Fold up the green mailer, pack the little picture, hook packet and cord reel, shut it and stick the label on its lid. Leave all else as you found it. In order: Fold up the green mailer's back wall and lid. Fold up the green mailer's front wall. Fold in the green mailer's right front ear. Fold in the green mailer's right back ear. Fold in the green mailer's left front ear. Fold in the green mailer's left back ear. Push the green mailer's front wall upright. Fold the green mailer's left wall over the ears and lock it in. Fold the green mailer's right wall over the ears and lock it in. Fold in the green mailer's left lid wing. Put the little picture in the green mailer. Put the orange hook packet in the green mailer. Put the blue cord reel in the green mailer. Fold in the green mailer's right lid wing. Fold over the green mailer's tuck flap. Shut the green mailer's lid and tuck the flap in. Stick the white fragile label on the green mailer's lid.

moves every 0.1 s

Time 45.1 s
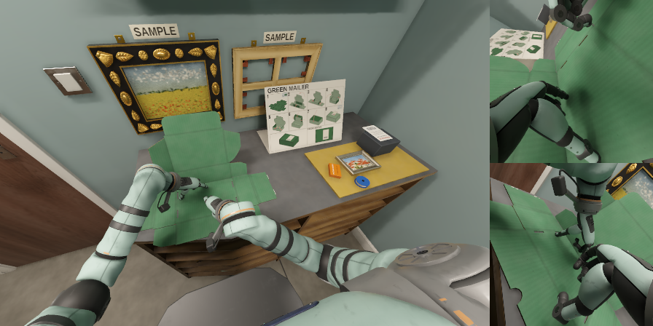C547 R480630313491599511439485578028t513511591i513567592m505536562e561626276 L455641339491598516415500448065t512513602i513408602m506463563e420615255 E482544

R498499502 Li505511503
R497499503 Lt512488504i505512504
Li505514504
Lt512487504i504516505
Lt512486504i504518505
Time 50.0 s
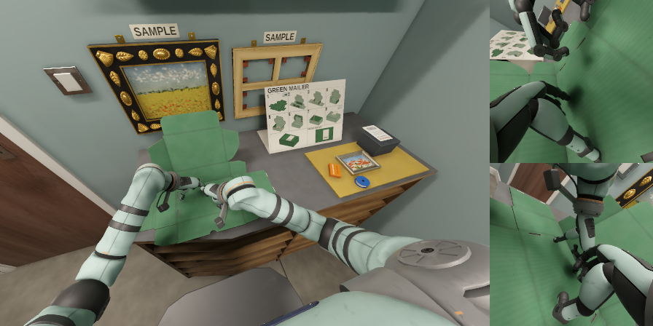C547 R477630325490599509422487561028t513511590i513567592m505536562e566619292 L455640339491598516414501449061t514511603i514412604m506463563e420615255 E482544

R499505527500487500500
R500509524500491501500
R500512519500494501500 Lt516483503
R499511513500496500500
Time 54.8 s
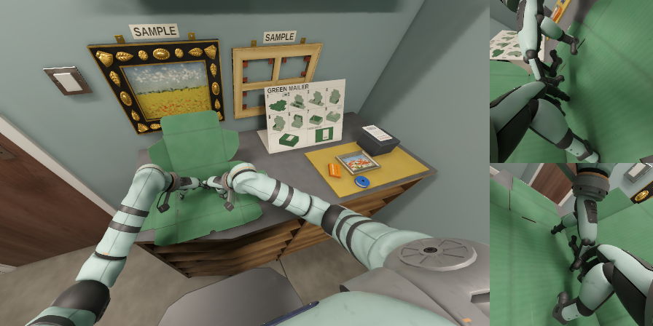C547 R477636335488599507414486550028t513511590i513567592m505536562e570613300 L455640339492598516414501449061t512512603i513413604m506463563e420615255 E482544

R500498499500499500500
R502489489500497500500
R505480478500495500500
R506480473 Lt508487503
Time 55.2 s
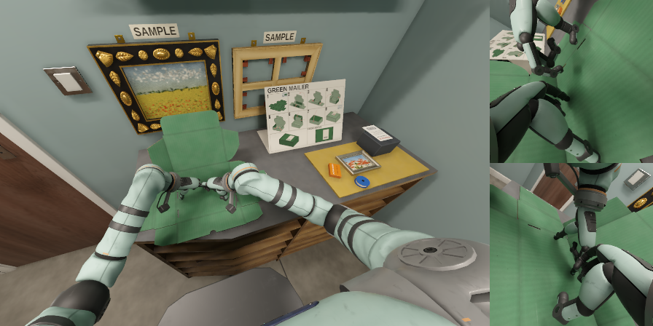C547 R478631330487599507412485546028t513511590i513567592m505536562e572613300 L455640339492598516414501448061t512512602i513413604m506463563e420615254 E482544

R507485473499498499500
R506482475
R505478478
R502485488
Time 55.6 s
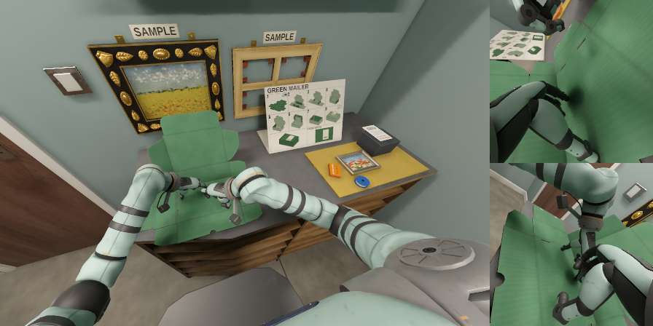C547 R481623319488599506412486545028t513511590i513567592m505536562e573613299 L455640339492598516414501448061t511512603i513412604m506463563e420615255 E482544

R500495497 Lt508488503
R499499501500500500500
hold
Lt507488503
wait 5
Li506514504
hold
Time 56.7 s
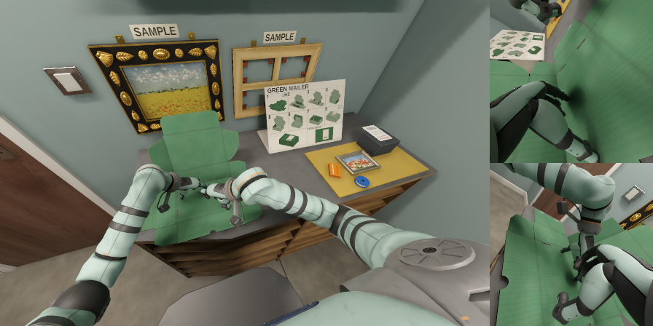C547 R481622318488599507412486545028t513511590i513567592m505536562e573613300 L455640339492598516415501448061t511512603i513412604m506463563e420615255 E482544

hold
hold
Lt506488503
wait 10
Lt506489502
hold
hold
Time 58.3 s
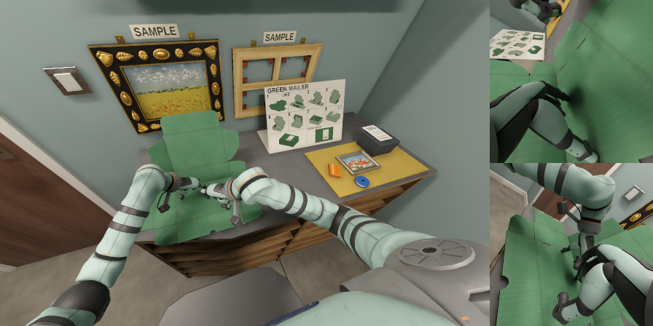C547 R481622318488599507412486545028t513511590i513567592m505536562e573613300 L455640339492598516415501448061t511511603i513412604m506463563e420615255 E482544

hold
hold
Lt506490502
hold
L498516499
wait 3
R500509489500507500500
R501518477499514500500 Lt506489502
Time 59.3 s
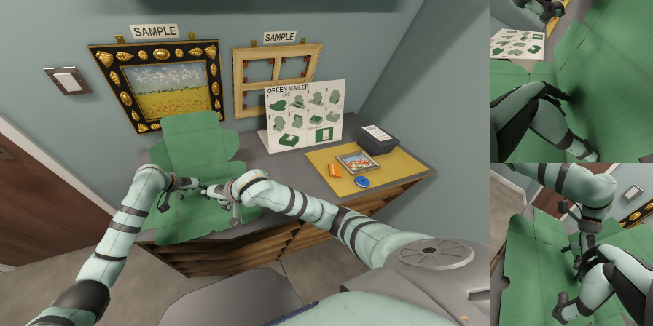C547 R481622317488599507412486546028t513511590i513567592m505536562e573614297 L455640339491598516415501448060t511511603i513412604m506463563e420615255 E482544

R501521473499516500500
R501523475500516500500
R500528482500516500500
R500532490500515499500
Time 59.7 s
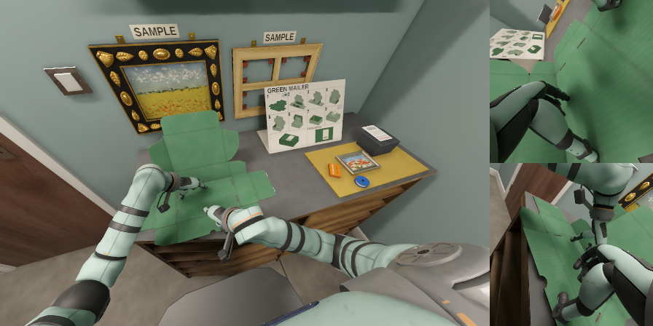C547 R482634305490599509428486568028t513511590i513567592m505536562e571624281 L455640339491598516415501448060t511510603i513412604m506463563e420615255 E482544

R499526497500510499500
R499516502e503500498 Li505515503
R499508505
R498504507
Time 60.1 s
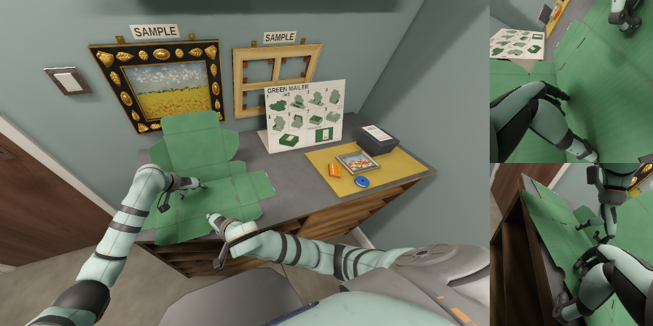C547 R482642305491599510434486574028t513511590i513567592m505536562e571625277 L455640339491598516415501448060t511510603i513411604m506463563e420615255 E482544

R497501508
R497500509
R498500507 Lt506489502
R499499505
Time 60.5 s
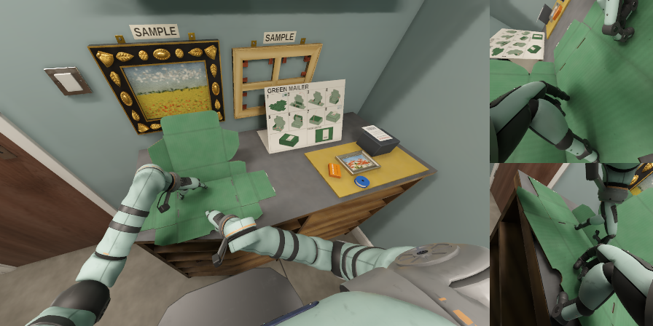C547 R481643307491599510434486574029t513511591i513567592m505536562e571624279 L455640339491598516415501448060t511510603i513411604m506463563e420615255 E482544

R499495505
R499490505t499501500
R498487506
R498484509
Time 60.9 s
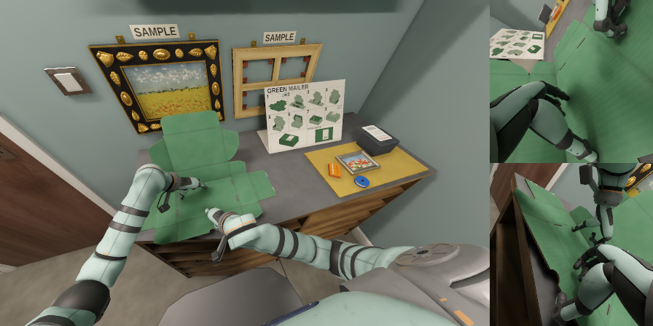C547 R481639308491599510434486574030t515509591i513567592m505536562e569625280 L455640339491598516415501448060t511510603i513411604m506463563e420615255 E482544

R497483512t498502499
R496485514t497503499
R495487517t495505498 Li505515504
R494489519e493495515
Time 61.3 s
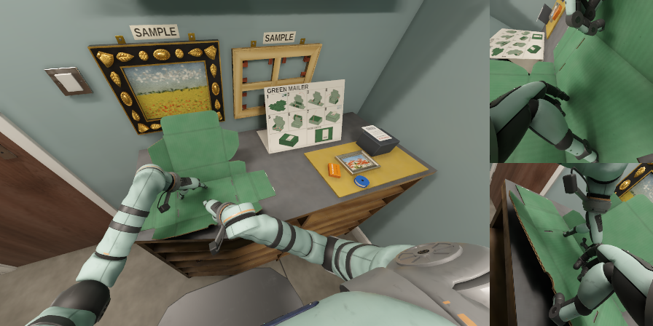C547 R479633312491599510434486574032t517507592i513567592m505536562e565624283 L455640339491598516415501448060t510510603i513411604m506463563e420615255 E482544

R495495516t494507497
Rt494507497 Lt508489502
Rt493508497
hold
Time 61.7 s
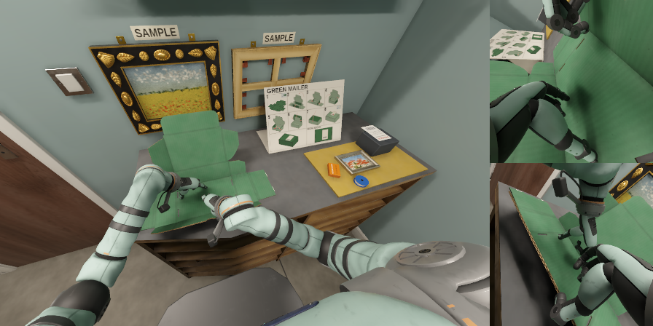C547 R478630315491599510434487574030t515509591i513567592m505536562e563623286 L455640339491598516415501448059t509509603i513411604m506463563e420615256 E482544

R498505508t493507497
hold
Rt494506498 Lt509489502
hold
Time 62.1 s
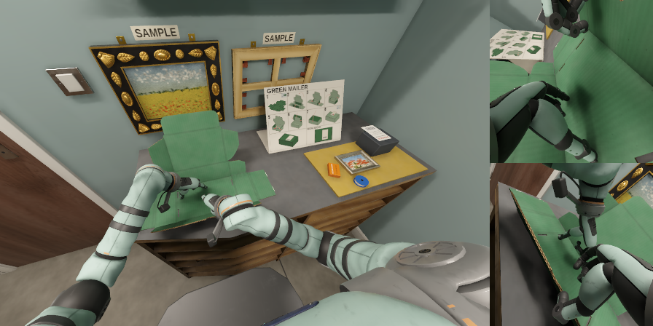C547 R478630315492599510434487574027t513512590i513567592m505536562e562623286 L455640340491598516415501448059t509509603i513411604m506463563e420615256 E482544

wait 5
Rt495504499 Lt510490502
hold
Rt495503499
Rt494503499
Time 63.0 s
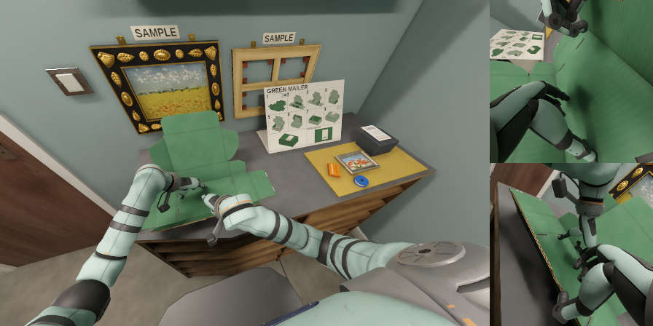C547 R478630315492599510434487574027t513512590i513567592m505536562e562623286 L455640340491598516415501448059t509509603i513411604m506463563e420615256 E482544

hold
Rt494503499
Li506515504
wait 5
Rt494503499 Lt511490502
hold
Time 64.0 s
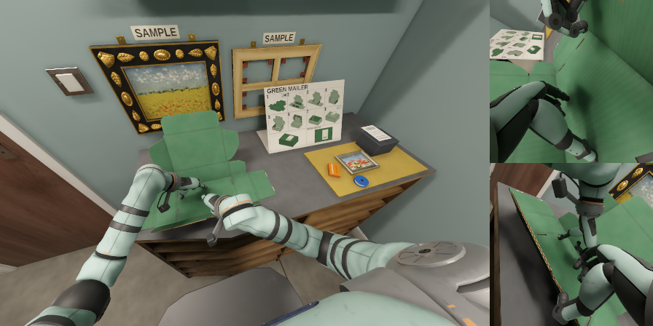C547 R478630315492599510434487574028t513511590i513567592m505536562e562623286 L455640340491598516415501448059t510509603i513411604m506463563e420615256 E482544

hold
hold
hold
hold
Rt494504499
hold
hold
hold
hold
hold
Rt494505499
hold
hold
hold
hold
hold
hold
hold
hold
hold
Rt494506499
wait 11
Rt494507499
Lt512490502
hold
R499503513501502501500
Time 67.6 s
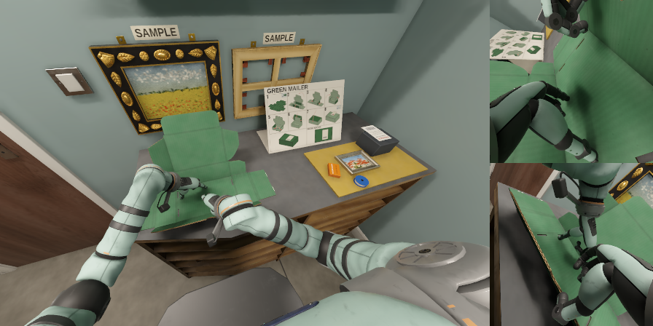C547 R478630315492599510434487574029t513511591i513567592m505536562e562623286 L455640340491598516415501448059t510509603i513412604m506463563e420615256 E482544

R497498520501505501500
R496497526501507500500t493507498
R495500528500508500500
R495500527500509501500
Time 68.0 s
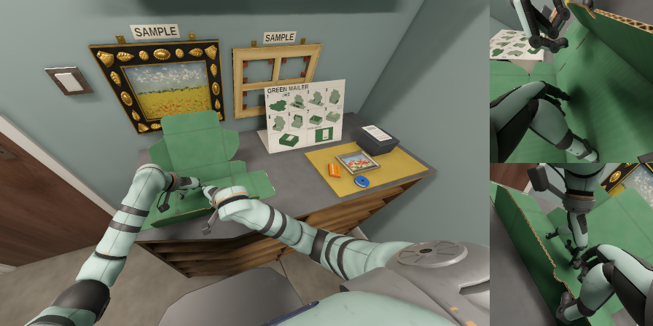C547 R477628322492599510442487581025t508514590i513567592m505536562e558623286 L455640339491598516414501448060t512510603i514412604m506463563e420615255 E482544

R496501525501509500500 Li504514503
R496505524501507500500t499501500 Lt509489503
R496508523500505500500t501500500 Li503514503
R498511522500503500500t502499501e502494512
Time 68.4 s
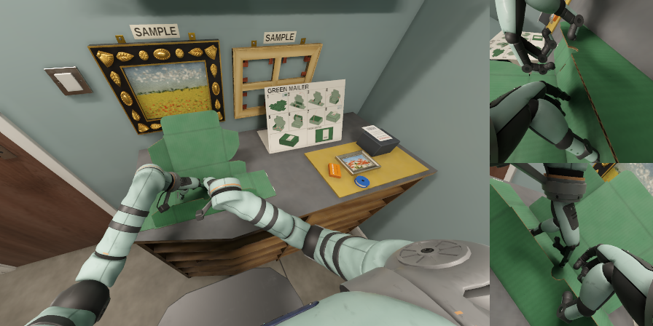C547 R475630331494599512452487587025t509514590i513567592m505536562e554621289 L455640339492598516414501448060t511511603i514413604m506463563e420615255 E482544

R499513521
R500513518t501499500
R501514515 Li503513503
R502514513t499501500
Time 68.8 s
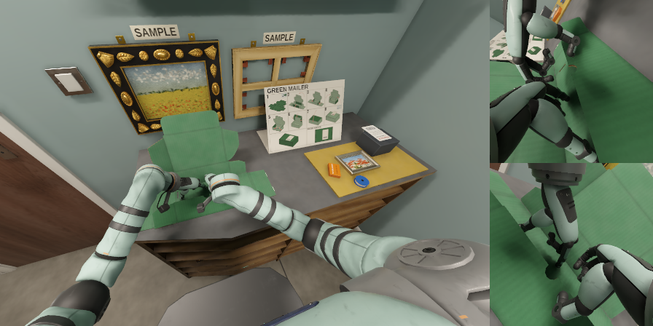C547 R475633338494599512453487587028t514512590i513567592m505536562e555619294 L455640339491598517414501448060t510510603i512413604m506463563e420615256 E482544

hold
Rt496501500
Rt495501500
Rt494501500 Li505514503
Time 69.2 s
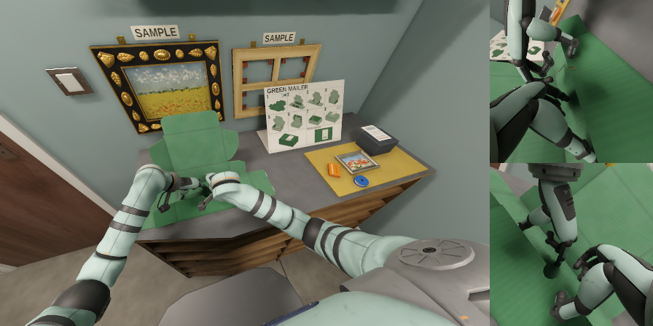C547 R475633339494599511453487587028t516511590i513567592m505536562e555619294 L455640340491598517414501448060t509510603i512412604m506463563e420615256 E482544

Rt493502500
Li506514503
Rt493502499
Rt492502499
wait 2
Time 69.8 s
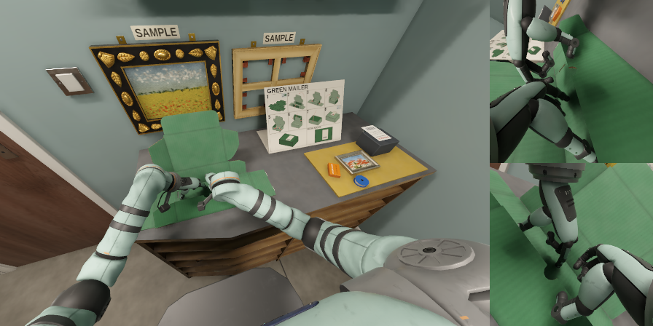C547 R475633339494599511453487587029t514511590i513567592m505536562e555619295 L455640340491598517414501448060t509510603i512412604m506463563e420615257 E482544

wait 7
Rt494503500 Li506514503
R502511508t493503500
hold
Li506514504
hold
hold
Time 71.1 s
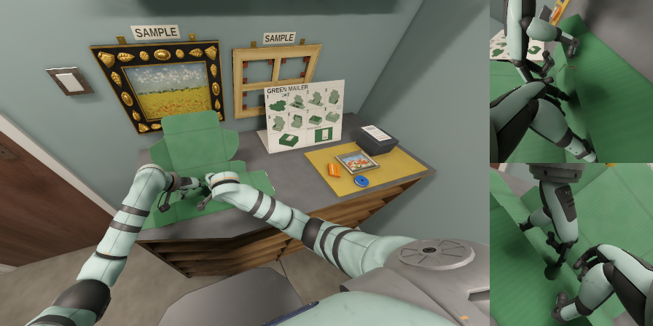C547 R475633339494599511453487587029t514510591i513567592m505536562e555619294 L455640340491598516415501448059t509510603i513412604m506463563e420615257 E482544

hold
Rt494503500 Lt511490502
Li506514503
hold
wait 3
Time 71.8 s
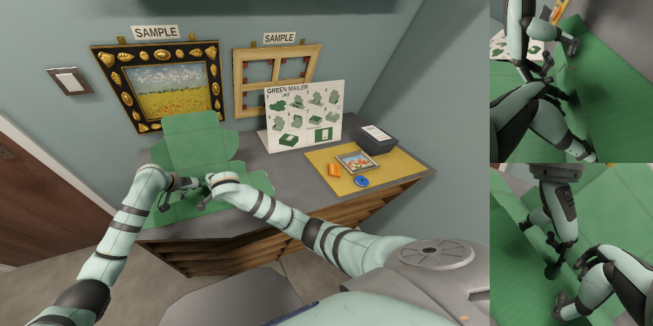C547 R475633339494599511453487587029t514510591i513567592m505536562e555619294 L455640340491598516415501448060t510510603i513412604m506463563e420615256 E482544

Rt495504499
hold
hold
Lt510491502
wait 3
Rt495502500
R501510508
R504501499501497500500
R507490486501493500500 Li506515504
